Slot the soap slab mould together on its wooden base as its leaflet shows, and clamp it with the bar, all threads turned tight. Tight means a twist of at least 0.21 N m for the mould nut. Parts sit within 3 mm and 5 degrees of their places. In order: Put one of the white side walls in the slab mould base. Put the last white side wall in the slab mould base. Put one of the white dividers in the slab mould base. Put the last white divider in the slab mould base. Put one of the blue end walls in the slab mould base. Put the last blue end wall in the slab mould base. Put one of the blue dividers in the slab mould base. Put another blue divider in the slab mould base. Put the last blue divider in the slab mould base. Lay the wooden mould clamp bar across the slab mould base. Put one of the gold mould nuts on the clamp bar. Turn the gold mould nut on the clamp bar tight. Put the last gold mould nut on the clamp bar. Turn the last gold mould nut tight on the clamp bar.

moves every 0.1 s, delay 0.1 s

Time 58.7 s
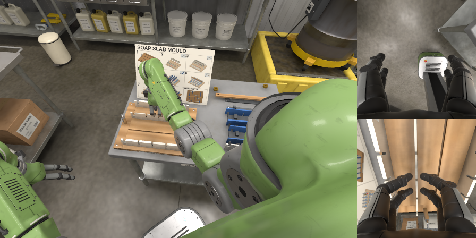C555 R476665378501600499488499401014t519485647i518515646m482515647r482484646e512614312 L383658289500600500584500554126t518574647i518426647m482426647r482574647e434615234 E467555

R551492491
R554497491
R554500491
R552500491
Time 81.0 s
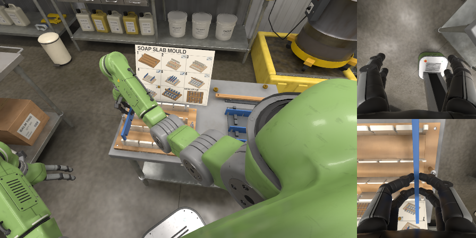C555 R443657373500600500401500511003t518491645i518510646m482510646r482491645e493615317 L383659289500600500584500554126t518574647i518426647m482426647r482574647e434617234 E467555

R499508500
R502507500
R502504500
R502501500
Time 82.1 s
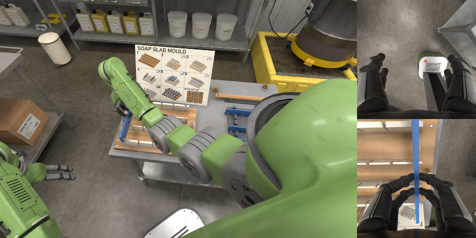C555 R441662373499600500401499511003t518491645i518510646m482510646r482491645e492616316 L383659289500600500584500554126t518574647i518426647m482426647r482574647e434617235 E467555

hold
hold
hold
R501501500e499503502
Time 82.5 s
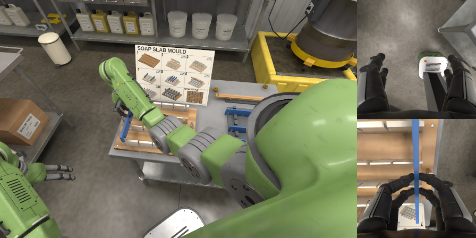C555 R441662373499600500401499511003t518491645i518510646m482510646r482491645e493616316 L383659289500600500584500554126t518574647i518426647m482426647r482574647e434617235 E467555

R501504500
R501507499
R501508499
R502511499
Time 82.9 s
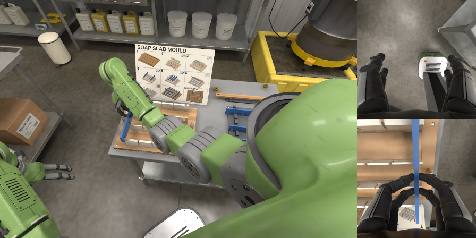C555 R441663373499600500401499511003t518491645i518510646m482510646r482491645e493616316 L383658289500600500584500554126t518574647i518426647m482426647r482574647e434616235 E467555

R501513499
R501512499
R501511499
R501512499
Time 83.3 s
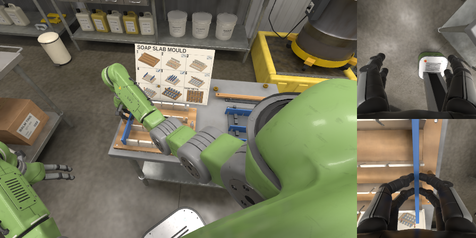C555 R441669373499600500401499511003t518491645i518510646m482510646r482491645e493617316 L383658289500600500584500554126t518574647i518426647m482426647r482574647e434616235 E467555

R501513499
R501511499
R501507499
R501503499
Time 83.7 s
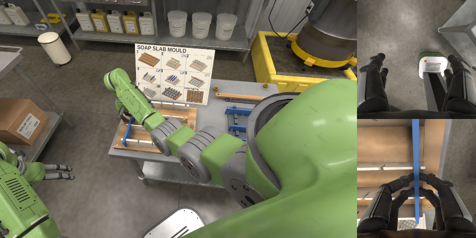C555 R441674373499600500401499511003t518491645i518510646m482510646r482491645e494618315 L383658289500600500584500554126t518574647i518426647m482426647r482574647e434616235 E467555

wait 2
Rt500516492i500474486m500474486r500524487
Rt500499500i500499500m500499500r500501500
Ri500501500m500501500r500499500
Rt500499500i500501500m500501500r500499500
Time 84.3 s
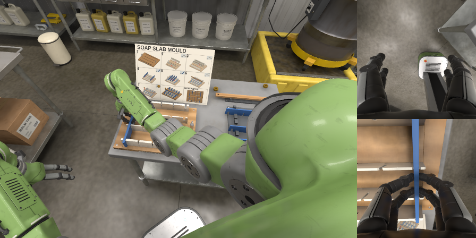C555 R441675373498600500401498511006t518489646i518511646m482511647r482489646e494618315 L383658289500600500584500554126t518574647i518426647m482426647r482574647e434616235 E467555

Rt500499499i500501499m500501499r500499499
Rt500498500i500501500m500501500
Ri500501500m500501500r500499500
Rt500499500i500501500m500501500r500499500
Rt500501500
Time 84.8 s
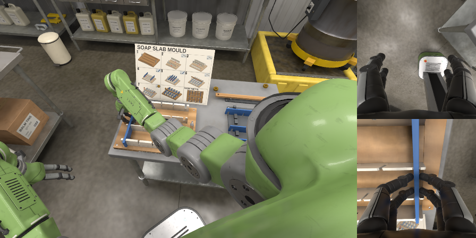C555 R441675373499600500401499511010t518487646i518513646m482513646r482487646e494618315 L383658289500600500584500554126t518574647i518426647m482426647r482574647e434616235 E467555

Rt500501500i500501500m500501500
Rt500499500i500501500m500502500r500499500
R501499500t500498501i500501500r500499501
Ri500501500r500499501
R501495499r500499500
R501487499t500499500r500499500
R503477499500498500500i500501500
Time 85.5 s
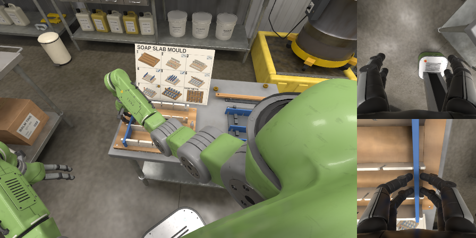C555 R441672373498600501401498511013t518485646i518515646m482515646r482485646e494618315 L383658289500600500584500554126t518574647i518426647m482426647r482574647e434616235 E467555

R508467498499494500500t500499500
R520468496499489500500
R538479494500487500500
R551491493500486499500
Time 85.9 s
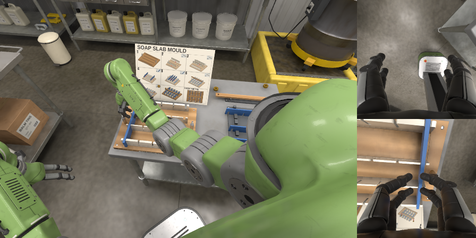C555 R447661372498600500400498500015t518485646i518515646m482515646r482485646e496618315 L383658289500600500584500554126t518574647i518426647m482426647r482574647e434616235 E467555

R554497493499486499500
R555499493499486499500
R555500494500486499500
R554500495500485499500
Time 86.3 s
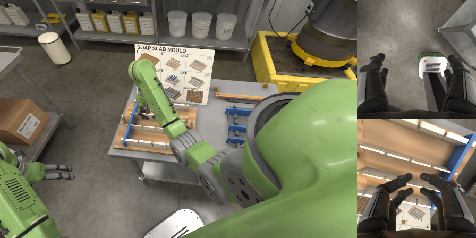C555 R470660369497600501402498479015t518485646i518516646m482515646r482485646e508625309 L383658289500600500584500554126t518574647i518426647m482426647r482574647e434616235 E467555

R554500496499485498500
R555501498499486498500
R555501499500486499500
R555500499500486499500
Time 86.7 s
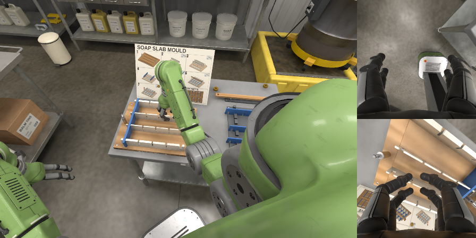C555 R493660368498600500409498458015t518485646i518516646m482515646r482485646e520626303 L383658289500600500584500554126t518574647i518426647m482426647r482574647e434616235 E467555

R555500499500486499500
R555501498499486499500
R555500497500485498500
R555500495500485498500
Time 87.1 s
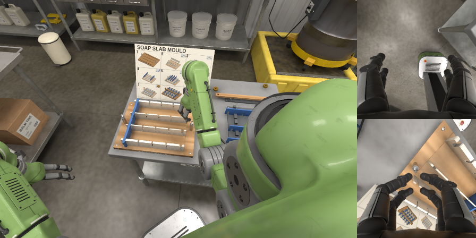C555 R517660368498600500420498440015t518485646i518516646m482515646r482485646e529625297 L383658289500600500584500554126t518574647i518426647m482426647r482574647e433616235 E467555

R554500493500486499500
R553500491500486499500
R552500489500486499500
R552500485500486499500
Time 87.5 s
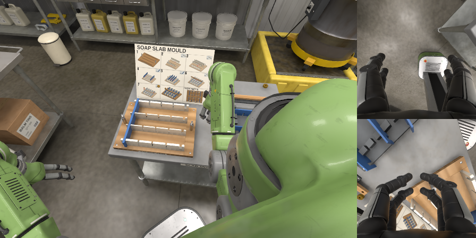C555 R542660364499600500437499422015t518485646i518516646m482515646r482485646e537622292 L383658289500600500584500554126t518574647i518426647m482426647r482574647e433616235 E467555

R551500481500486499500
R549500477500486499500
R547500474500486499500
R545500470500486498500
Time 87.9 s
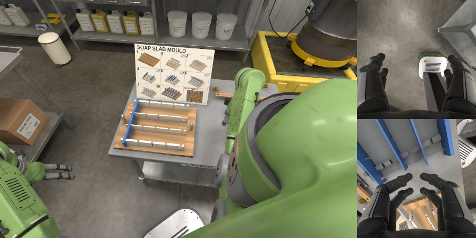C555 R561660356499600500452500412015t518485646i518516646m482515646r482485646e540621287 L383658289500600500584500554126t518574647i518426647m482426647r482574647e433616235 E467555

R542500466500486499500
R539500462500486499500
R536500459500486499500
R532502459499487499500
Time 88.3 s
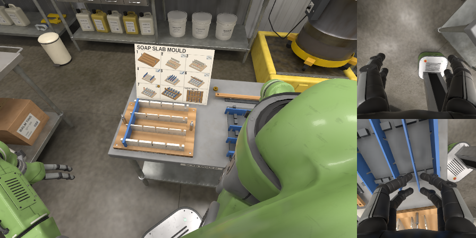C555 R579660342499600501472501404015t518485646i518516646m482515646r482485646e540619279 L383658289500600500584500554126t518574647i518426647m482426647r482574647e433616235 E467555

R528506461499488499500
R521512468499491499500e493495488 Le500501500
R513516479
R507517489500499499500
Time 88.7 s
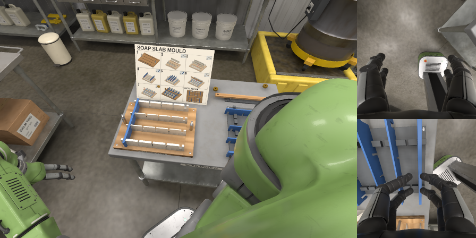C555 R590664327499600501487500401015t518485646i518516646m482515646r482485646e538618273 L383658290500600500584500554126t518574647i518426647m482426647r482574647e433617236 E467555

R504513495
R502509498
R500506499
R500503499
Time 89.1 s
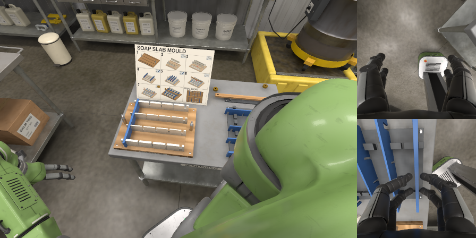C555 R591670325500600501488501401015t518485646i518516646m482515646r482485646e537620272 L383658290500600500584500554126t518574647i518426647m482426647r482574647e433617235 E467555

hold
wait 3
R499500498
hold
hold
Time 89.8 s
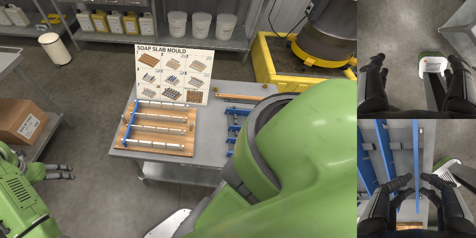C555 R591670325500600501488501401015t518485646i518516646m482515646r482485646e537620271 L383658290500600500584500554126t518574647i518426647m482426647r482574647e433617235 E467555

hold
R500505499
R500510499
R501513499
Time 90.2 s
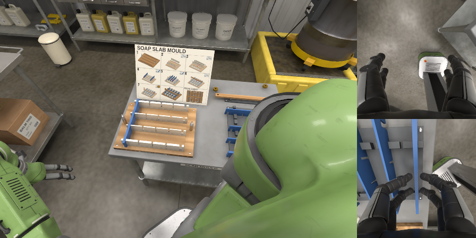C555 R591673325500600500488500401015t518485646i518516646m482515646r482485646e536621271 L383658290500600500584500554126t518574647i518426647m482426647r482574647e433617235 E467555

R501514499500500500500
R500513499
R500510499
R500505499
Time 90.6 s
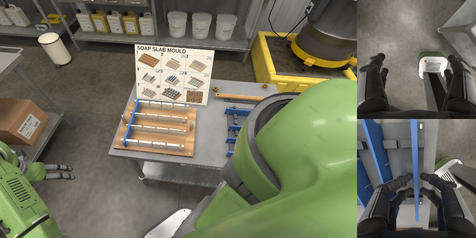C555 R591678325500600500488500401015t518485646i518516646m482515646r482485646e536623271 L383658290500600500584500554126t518574647i518426647m482426647r482574647e433617235 E467555

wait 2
Rt500502500i500498500m500498500r500502500
Rt500504500i500496500m500495500r500504500
Rt500505500
Rt500505500i500496500m500495500r500504500
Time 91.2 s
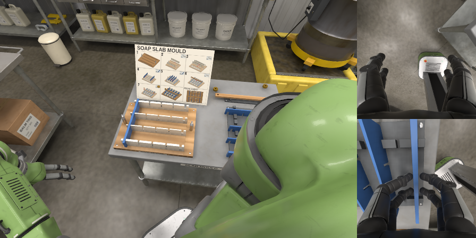C555 R591679325500600500488500401010t518487646i518513646m482513647r482487646e536624271 L383658290500600500584500554126t518574647i518426647m482426647r482574647e433617235 E467555

Rt500499500i500496500m500500499r500504500
Rt500501499i500499499m500498499r500501499
Rt500514493i500481491m500480490r500519491
Rt500527485i500466478m500464477r500535477
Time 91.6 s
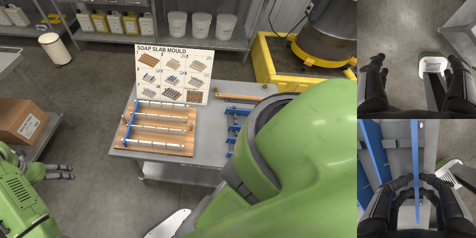C555 R591679325500600500488500401007t518488646i518512646m482512646r482488647e536624271 L383658290500600500584500554126t518574647i518426647m482426647r482574647e433617235 E467555

Rt500533478i500457467m500455466r500544466
Rt500532479r500543467
Rr500542468
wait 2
R501491499
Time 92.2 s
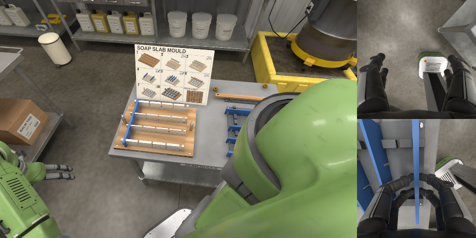C555 R591679325500600500488500401003t518491645i518510645m482510645r482491645e536624271 L383658290500600500584500554126t518574647i518426647m482426647r482574647e433617235 E467555

R501480499
R500468499
R499459499500502500500
R498456502500509501500
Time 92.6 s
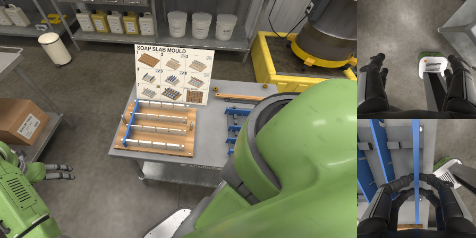C555 R591671325500600501488501401003t518491645i518510645m482510645r482491645e536621271 L383658290500600500584500554126t518574647i518426647m482426647r482574647e433617235 E467555

R495460507499515501500e508489508
R487472518499518501500
R479484530500519501500
R475493535500519501500
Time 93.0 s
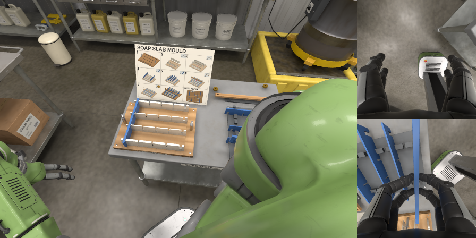C555 R587654331500600500465500406003t518491645i518510645m482510645r482491645e540615276 L383658290500600500584500554126t518574647i518426647m482426647r482574647e433617236 E467555

R474498535500519500500
R472499533500519500500
R470499531500519501500e501498515 Le500501500
R468499529501518501500e499496515
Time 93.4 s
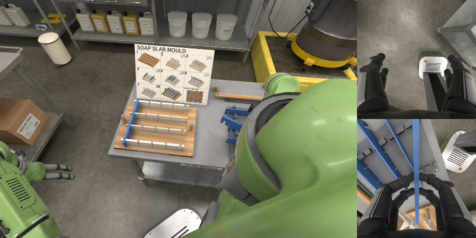C555 R576653344500600499443500418003t518491645i518510645m482510645r482491645e541617281 L383658289500600500584500554126t518574647i518426647m482426647r482574647e433617235 E467555

R466498527501518501500e497498514
R464498524501519501500e496499513
R462499521501519501500e494498512
R461500518501518500500e493498509
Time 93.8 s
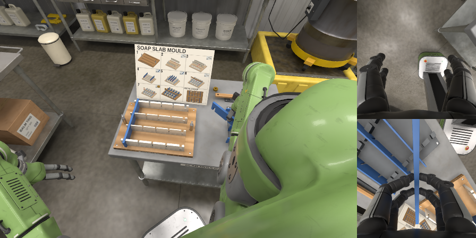C555 R562653357500600499422499437003t518491645i518510645m482510645r482491645e540615288 L383658289500600500584500554126t518574647i518426647m482426647r482574647e433617235 E467555

R460499515501518500500e492498509
R458499512501519501500e491498508 Le500501500
R457498510501519501500e491498507 Le500502500
R457498506500518501500e490500506
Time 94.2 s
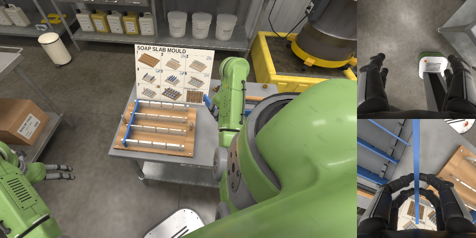C555 R541654365500600500406500465003t518491645i518510645m482510645r482491645e536614292 L383659289500600500584500554126t518574647i518426647m482426647r482574647e433618235 E467555

R457498502500519501500e490499504 Le500496500
R457499499500519501500e490500503
R457500498501518501500
R458502497501517501500
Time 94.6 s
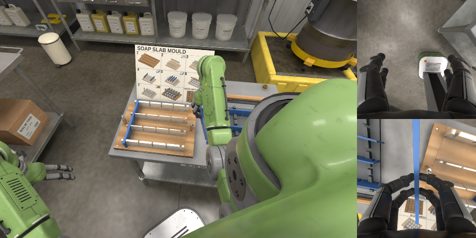C555 R522654366500600500400500493003t518491645i518510645m482510645r482491645e531615293 L383659289500600500584500554126t518574647i518426647m482426647r482574647e433617235 E467555

R462504497500516501500
R472510497500510501500
R482514497
R492513498
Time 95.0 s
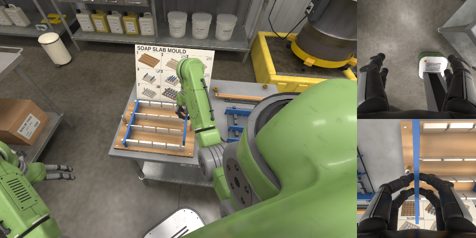C555 R509656366500600500401500511003t518491645i518510645m482510645r482491645e528619295 L383659289500600500584500554126t518574647i518426647m482426647r482574647e434617235 E467555

R498510499
R501507499
R501504499
hold
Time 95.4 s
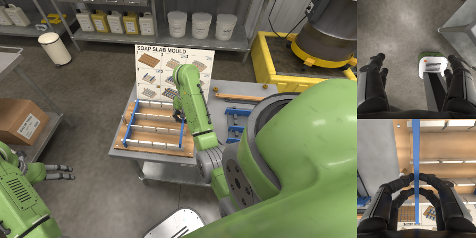C555 R506662365499600500401499511003t518491645i518510645m482510645r482491645e527622294 L383659289500600500584500554126t518574647i518426647m482426647r482574647e434617235 E467555

hold
hold
R501502500
R501505500499500500500t500530481i500457467m500457468
R500507500
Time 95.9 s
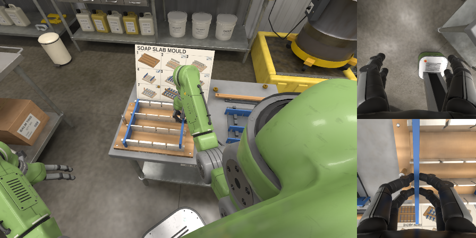C555 R506663365499600500401499511003t518491645i518510645m482510645r482491645e528623294 L383659289500600500584500554126t518574647i518426647m482426647r482574647e434617235 E467555

R500509499
R500511499
R500513499
R500512499
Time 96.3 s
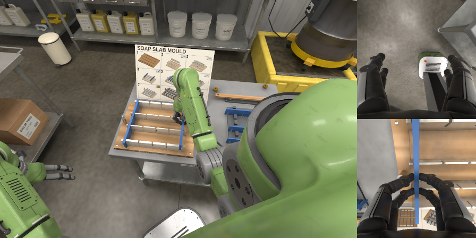C555 R506667366499600499401499511003t519491645i518510645m482510645r482491645e527625294 L383659289500600500584500554126t518574647i518426647m482426647r482574647e434617235 E467555

R501511499
R501512499
R501514499
R500512499
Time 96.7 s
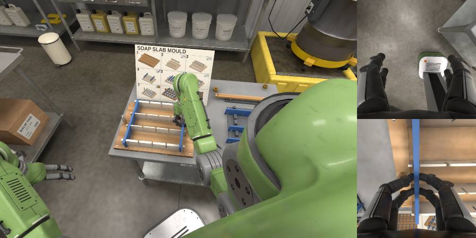C555 R506673366499600499401499511003t519491645i518510645m482510645r482491645e528628294 L383659289500600500584500554126t518574647i518426647m482426647r482574647e434617235 E467555

R500507499
R500503499
hold
hold
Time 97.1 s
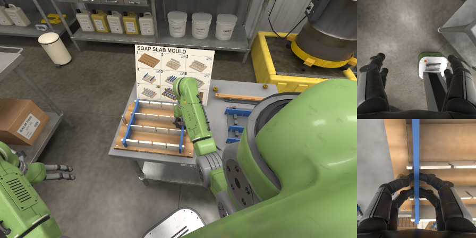C555 R506676366499600500401499511003t519491645i518510645m482510645r482491645e528630294 L383659289500600500584500554126t518574647i518426647m482426647r482574647e434617235 E467555

hold
R500499500
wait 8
Rt500516492i500475487m500476488r500524487
Rt500501500i500499500m500499500r500501500
Rt500499500i500501500m500501500r500499500
